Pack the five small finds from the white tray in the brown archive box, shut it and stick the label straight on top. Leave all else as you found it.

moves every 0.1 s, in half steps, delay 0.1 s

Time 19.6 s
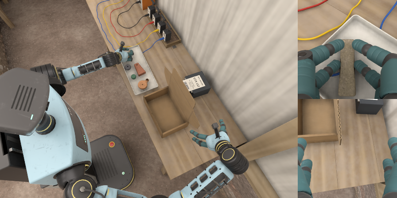C566 R564715307488574566594487531112t519434631i519566631m481566631r481434631e510699230 L469769450537563568588500453006t519512628i519490628m481482631r481518631e377738385

Lt500498500i500504499r500482493
Lt500504502i500495502m500509497r500491497
Lt500508503i500489504m500503499r500497499
Lt500507503
Lt500500501i500499501m500510497r500490497
Lt500492497i500510496m500518493r500482493
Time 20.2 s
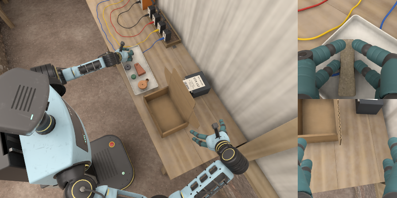C566 R564715307488574566594487531112t519434631i519566631m481566631r481434631e510699230 L469769450537563568588500453011t519515630i519488629m481481631r481519631e377738385

Lt500491496i500513494m500519492r500481492
Lt500494497i500509496r500482493
Lt500498499m500518493
Lt500504502i500495502m500509497r500491497
Lt500508503i500489504m500503499r500497499
hold
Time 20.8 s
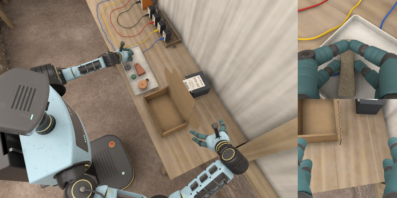C566 R564715307488574566594487531112t519434631i519566631m481566631r481434631e510699230 L469769450537563568588500453000t519509628i519495626m481482630r481518630e377738385

Lt500501500i500499501m500510497r500490497
Lt500493497i500510496m500518493r500482493
Lt500491497i500513495m500519493r500481493
hold
Lt500497499i500504498
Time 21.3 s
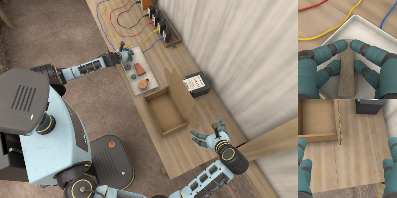C566 R564715307488574566594487531112t519434631i519566631m481566631r481434631e510699230 L469769450537563568588500453000t519509628i519495626m481482630r481518630e377738385

Lt500504501i500495502m500510497r500491497
L499498498t500508503i500489504m500503499r500497499
L500494500
L500480500t500501500i500499500m500511496r500490496
L499462498t500492497i500510495m500518493r500483493
L500440496t500491496i500513494m500519492r500481492e502490517
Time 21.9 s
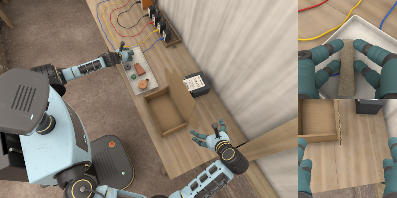C566 R564715307488574566594487531112t519434631i519566631m481566631r481434631e510699230 L469768450537563568588500453012t519515630i519487629m481481631r481518630e377738385

L504430489i500509496r500482493e506490521
L507434483t500498499m500518493e510492520
L508446480t500504501i500495502m500509497r500491497
L506466486t500508503i500489504m500503499r500497499
hold
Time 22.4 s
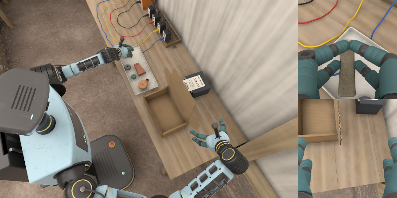C566 R564715307488574566594487531112t519434631i519566631m481566631r481434631e510699230 L470756448537563568588500453000t519509627i519495626m481482630r481518630e377736388

Lt500500501i500499501m500510497r500490497
L499498498t500492497i500510496m500518493r500482493
Li500513495m500519493r500481493
Li500509496
hold
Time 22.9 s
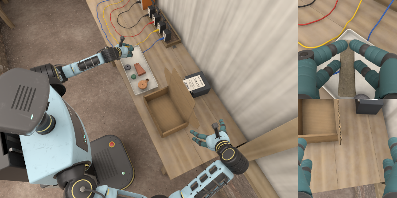C566 R564715307488574566594487531112t519434631i519566631m481566631r481434631e510699230 L470754447537563568588500453000t519509627i519495626m481482630r481518630e378736388

L502494490500504500500t500504502i500494503m500508498r500492498
L507488474499512503500t500508503i500489504m500503499r500497499
L517478453500524504500
L526470431499534507500t500500499i500499500m500511497r500490497e493486517
L532464417500542509500t500492497i500510495m500518493r500482493
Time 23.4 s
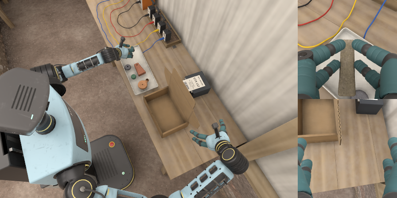C566 R564715307488574566594487531112t519434631i519566631m481566631r481434631e510699230 L472753444540564566585501448011t519515630i519488629m481481631r481519631e378736389

L535460409499548512500i500513494m500519492r500481492
L538458405499550512500t500494498i500510496
L539456404499552512500t500498499i500504499r500482493e516480532
L541456403499552512500t500504502i500495503m500509497r500491497e522480536
L540458406499552512500t500508503i500489504m500503499r500497499e530482534
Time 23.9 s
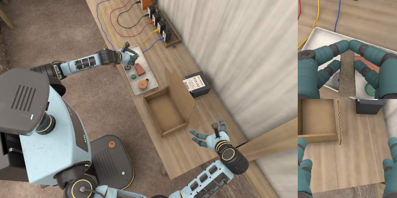C566 R564715307488574566594487531112t519434631i519566631m481566631r481434631e510699230 L480745426553567551565507424000t519509627i519496626m481482630r481518630e378733393

L540460406498552510500e538484532
L541464408498552510500t500500499i500499500m500510497r500490497e544488530
L543466411500552509500t500492496i500510495m500518493r500482493e548488525
L543470416500552509500i500513495m500519493r500481493e554490522
L543474420502552508500t500494498i500509496e554490518
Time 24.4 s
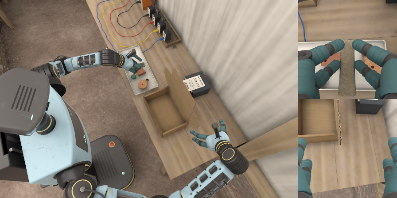C566 R564715307488575566594487531112t519434631i519566631m481566631r481434631e510699230 L488738407562572530534510406006t519512628i519490628m481482631r481518631e385730399

L540484424500552509500t500498500e552492514
L538492429499552507500t500504502i500495502m500509497r500491497e550494511
L537500435500552509500t500508503i500489504m500503499r500497499
L534506438500552509500
L533510441498550510500t500500501i500499500m500510496r500489496
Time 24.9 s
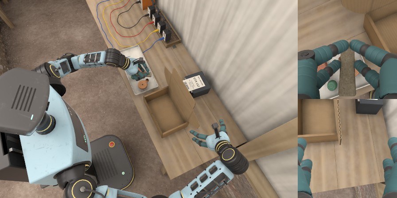C566 R564715307488575566594487531112t519434631i519566631m481566631r481434631e510699230 L497736391564576508498512401004t519512629i519492627m481482631r481519631e395728402

L532514444498550510500t500492497i500510496m500517493r500482493
L532514444498550510500t500491497i500512495m500519493r500481493
L531514446501552511500t500494497m500518493
L530514445501552511500i500504498r500482493
L530516445501550511500t500504501i500495502m500509497r500491497
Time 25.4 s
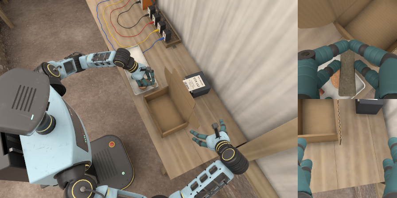C566 R564715307488575566594487531112t519434631i519566631m481566631r481434631e510699230 L504739379557581486463511408000t519509628i519496626m481483630r481518630e405727402

L532516444499550512500t500508503i500489504m500503499r500497499
L532516444499550512500
L533516445499550512500t500500501i500499501m500510497r500489497
L533516445500550509500t500492497i500510496m500517493r500482493
L530516445500550509500t500491496i500513494m500519492r500481492
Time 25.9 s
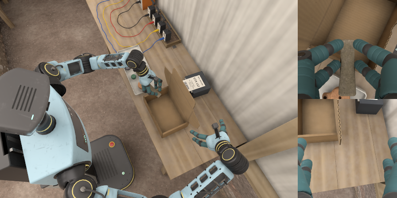C566 R564715307488575566594487531112t519434631i519566631m481566631r481434631e510699230 L511742368542585468433506426012t519515630i519487629m481482631r481519631e418726400

L529526447500548509500t500494497i500510496m500518493r500482493
L529544450500544509500t500498499i500504498m500518493
L522568460502536508500t500504502i500495502m500509497r500491497
L513590473500522504500t500508503i500489504m500503499r500497499
L504596487501512502500
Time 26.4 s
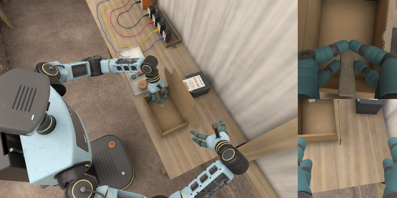C566 R564715307488574566594487531112t519434631i519566631m481566631r481434631e510699230 L517750357524587457412500452000t519509628i519495626m481482630r481518630e431724394

L498588496t500501500i500499501m500510497r500490497
L496572500i500502499m500509497r500491497
L496558500t500502500i500497500m500503499r500497499
L498542501t500509502i500489502m500496500r500504500
Lt500511502i500487503m500494501r500506501
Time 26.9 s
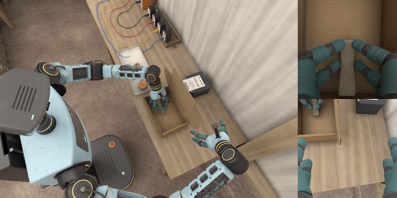C566 R564715307488574566594487531112t519434631i519566631m481566631r481434631e510699230 L518767355521588456410500457009t519514629i519489628m481482631r481518631e431727390

Li500490502r500507501
hold
Lm500498500r500502500
hold
hold
L496474500
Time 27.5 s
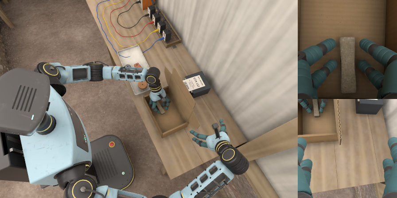C566 R564715307488574566594487531112t519434631i519566631m481566631r481434631e510699230 L518770355521588457410500456032t519524631i519476631m481476631r481525631e430728389

L496444502
L496408502
L496384502499498498500t500506500i500494500m500494500r500506500
L488382513498486496500t500512500i500488500m500488500r500512500
L479398526497474495500
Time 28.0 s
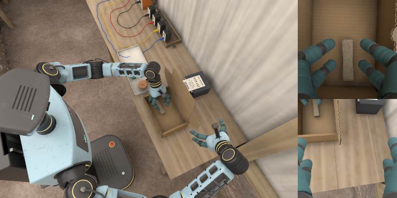C566 R564715307488574566594487531112t519434631i519566631m481566631r481434631e510699230 L518756356522588457410501456038t519527631i519474631m481473631r481527631e431725391

L471428541494462492500i500492500
L464454549493456490500
L457472557493452490500
L451482563495450489500e412512535
L444490571495450489500
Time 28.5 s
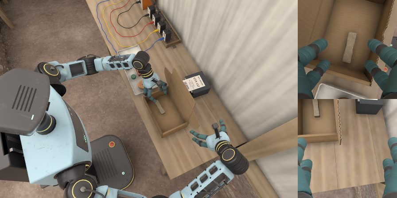C566 R564715307488574566594487531112t519434631i519566631m481566631r481434631e510699230 L512743365538584462426503433056t519536631i519464631m481464631r481536631e423726397

L436496577496450491500
L425502587496450491500
L420508594496450491500
L414510597498450492500
L413512599498450492500
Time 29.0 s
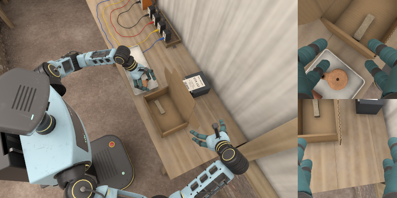C566 R564715307488574566594487531112t519434631i519566631m481566631r481434631e510699230 L499743382555580476455505411056t519536631i519464631m481464631r481536631e400727404

L415514598498450492500
L419518597496450493500
L425522596496450493500
L428526594498450492500
L432530592498450492500
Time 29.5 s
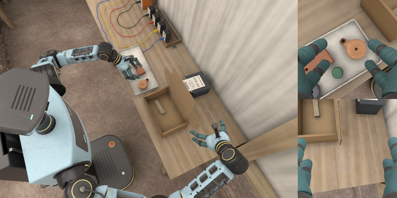C566 R564715307488574566594487531112t519434631i519566631m481566631r481434631e510699230 L483746402565576495488504401056t519536631i519464631m481464631r481536631e374722403

L436532590498448492500
L439534589498448492500
L444534584496450493500
L451530572496458493500
L461524555497468495500
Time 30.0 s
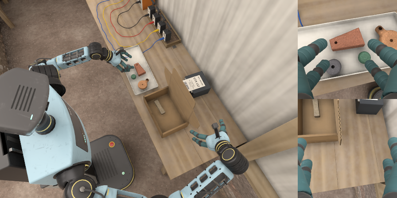C566 R564715307488574566594487531112t519434631i519566631m481566631r481434631e510699230 L471752420568572516522501403056t519536631i519464631m481464631r481536631e362725391

L475516535500480496500
hold
hold
hold
hold
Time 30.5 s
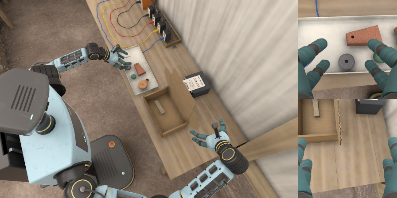C566 R564715307488574566594487531112t519434631i519566631m481566631r481434631e510699230 L467755426567570524533500406056t519536631i519464631m481464631r481536631e359728386

hold
L505516502
L513536504
L516556505
L513564504
L508562503
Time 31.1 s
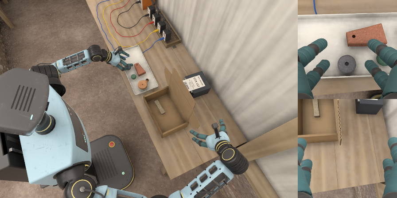C566 R564715307488575566594487531112t519434631i519566631m481566631r481434631e510699230 L469761427567570524533500406056t519536631i519464631m481464631r481536631e361729386

L503552501
L499534498
hold
hold
Lt500494500i500506500m500506500r500494500
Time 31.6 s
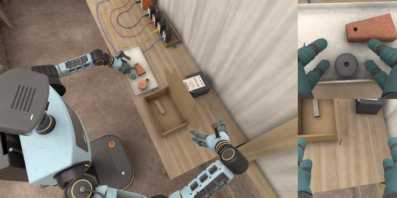C566 R564715307488574566594487531112t519434631i519566631m481566631r481434631e510699230 L470769427567570524533500406056t519536631i519464631m481464631r481536631e362731384

Lt500488500i500512500m500512500r500488500
Lt500488500i500512500m500512500r500488500
Lt500488500i500512500m500512500r500488500
Lt500497499i500505499m500505499r500495499
Lt500495498i500509497m500510497r500490497
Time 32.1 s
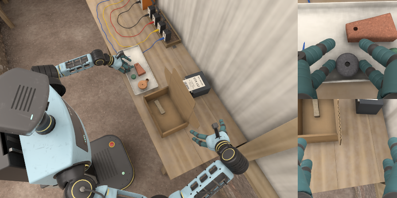C566 R564715307488574566594487531112t519434631i519566631m481566631r481434631e510699230 L470769427567570524533500406029t519522631i519477631m481474632r481526632e362731384

Lt500493497i500514495m500517494r500483494
Lt500490497i500516494m500520493r500480493
Lt500493498i500511496
Li500505498
Li500501500
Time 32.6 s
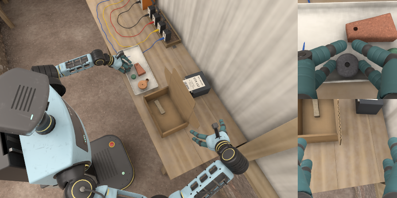C566 R564715307488574566594487531112t519434631i519566631m481566631r481434631e510699230 L470769427567570524533500406004t519513628i519492625m481476631r481524631e362731384

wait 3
L498494501
L498480501
L499462498
L502442495
L505430488
L510434484500500500500e509492522
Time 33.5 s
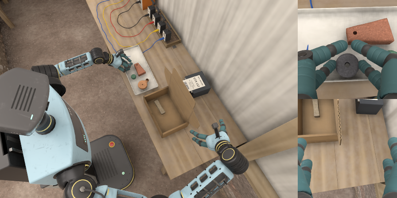C566 R564715307488574566594487531112t519434631i519566631m481566631r481434631e510699230 L470764427567570524533500406004t519512627i519493626m481476631r481524631e362731385

L512448483
L509466487
hold
hold
L499498498500500500500
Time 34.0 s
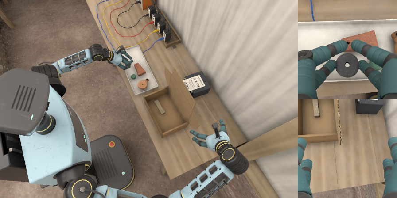C566 R564715307488574566594487531112t519434631i519566631m481566631r481434631e510699230 L472755424567570524533500406004t519512627i519493626m481476631r481524631e363730388

hold
hold
L507490479500508500500
L519482457500516500500
L535470427499530503500
L546464405499538503500
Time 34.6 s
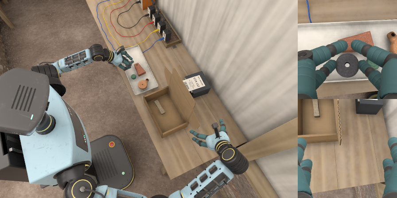C566 R564715307488575566594487531112t519434631i519566631m481566631r481434631e510699230 L473754422568571521530500405004t519512627i519493626m481476631r481524631e364730388

L555458390499546503500
L557456382499548503500
L561456380498550501500
L563460379498550501500
L565464380497552499500
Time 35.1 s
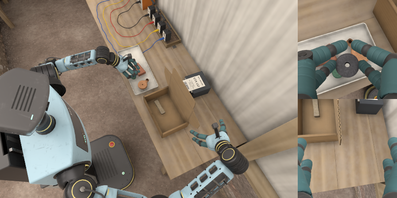C566 R564715307488575566594487531112t519434631i519566631m481566631r481434631e510699230 L485746400569572501502500400004t519512627i519493626m481476631r481524631e373729396

L568470381497552499500
L573476383496552497500
L576480384497552495500
L576486388497552495500
L572492394497552495500
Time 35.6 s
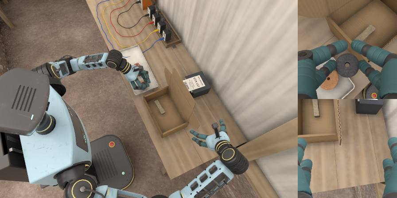C566 R564715307488575566594487531112t519434631i519566631m481566631r481434631e510699230 L499741376566572476467499405004t519512627i519493626m481476631r481524631e393731400

L568498403497552495500
L565504411497550495500
L562510418497550495500
L558514424497550495500
L556518429496550496500
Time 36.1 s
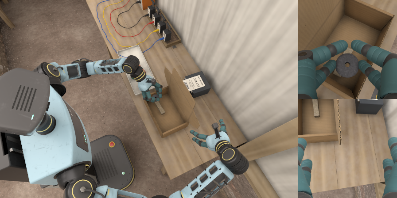C566 R564715307488575566594487531112t519434631i519566631m481566631r481434631e510699230 L513741357555569454437499423004t519512627i519493626m481476631r481524631e413732395

L554522433496550496500
L549542437498546496500
L542564445498540496500
L529586463498526496500
L514598479499514498500
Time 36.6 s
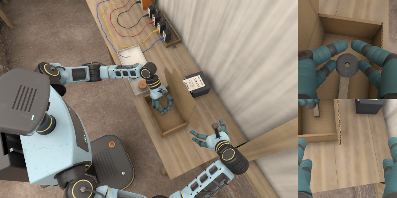C566 R564715307488574566594487531112t519434631i519566631m481566631r481434631e510699230 L524748343538568437415499448004t519512627i519493626m481476631r481524631e429729388

L503594492
L498580496t500501500r500482494
L497562499t500505501i500494502m500513496r500487496
L498548501t500512503i500484504m500502499r500498499
L498532501t500517503i500478505m500494500r500506500
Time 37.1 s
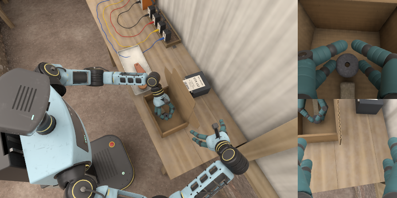C566 R564715307488574566594487531112t519434631i519566631m481566631r481434631e510699230 L526765340534567434412499453006t519514628i519492626m481476631r481524631e430732383

Li500481503m500493500r500507500
Lt500508501i500488502r500507500
Lr500503501
Lm500499500r500501500
hold
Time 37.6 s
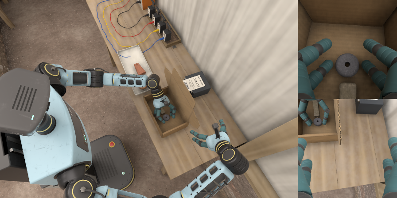C566 R564715307488574566594487531112t519434631i519566631m481566631r481434631e510699230 L526769340535567434412500453045t519531631i519469631m481469631r481531631e430733382

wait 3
L496498502
hold
L496498502
hold
hold
L498476501
L498448501
L498414501
L495390503t500502500i500498500m500498500r500502500
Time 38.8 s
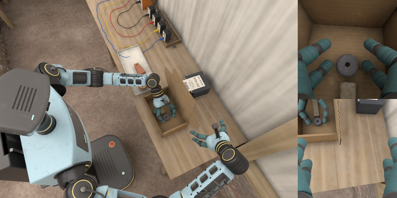C566 R564715307488574566594487531112t519434631i519566631m481566631r481434631e510699230 L526766341535567434412500453045t519531631i519469631m481469631r481531631e430732383

L486384507499490498500
L477392516499478498500t500502500
L468420525499466498500
L462446530499460498500
L455468536499456498500
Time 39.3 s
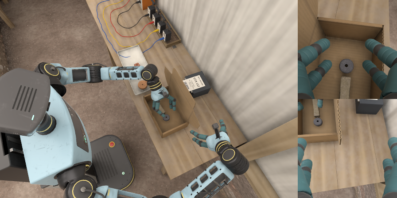C566 R564715307488574566594487531112t519434631i519566631m481566631r481434631e510699230 L524746343542567439417500444049t519533631i519468631m481467631r481533631e428730388

L453478539496452497500e426514526
L447484547498452496500
L442488554498452496500
L436496564499452498500
L429502573499452498500
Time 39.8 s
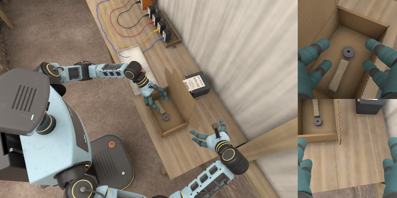C566 R564715307488574566594487531112t519434631i519566631m481566631r481434631e510699230 L515741352560566455439501420049t519533631i519467631m481467631r481533631e412733393

L424508585499452498500
L420514591499452498500
L420518596499452498500
L421520598500452500500
L425522596502452499500
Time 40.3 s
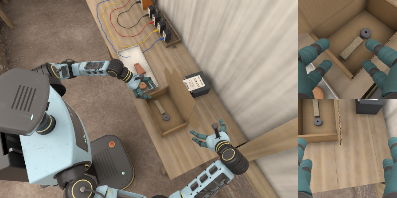C566 R564715307488574566594487531112t519434631i519566631m481566631r481434631e510699230 L500742369573564477469501405049t519533631i519467631m481467631r481533631e389733396

L428524594502452499500
L436526590501452497500
L441528588501450497500
L446530585501450497500
L452530582499450498500
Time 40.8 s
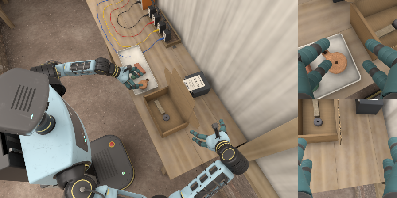C566 R564715307488574566594487531112t519434631i519566631m481566631r481434631e510699230 L487747388578563502502500400049t519533631i519467631m481467631r481533631e369730391

L456532578500450500500
L461532573500452500500
L468528561502460499500
L475522548502470499500
L484514530502480499500
